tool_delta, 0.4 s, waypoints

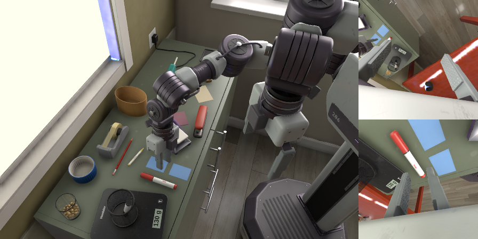R -47 795 489, -1 97 -26, 60 21 77, 32. L 170 460 320, 0 100 0, 26 0 -96, 104. Camera 871, 1 75 66, 100 -1 0

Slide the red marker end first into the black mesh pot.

R460492551475531467500 L500501500500500500500
